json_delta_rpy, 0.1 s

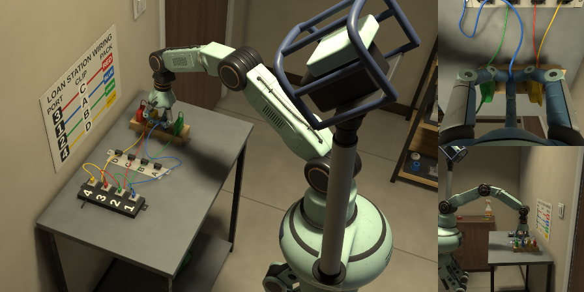R 594 -198 82, 0 15 -99, 86 -51 -8, 10, tips 0 -13 132, 12 6 132, -11 7 131. Base. Camera -50 1118 1435, 22 -68 -70, -93 -36 5

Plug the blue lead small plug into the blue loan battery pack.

{"arm": {"position": {"x": 0.1, "y": 0.1, "z": -0.3}, "grip": 0.05}}
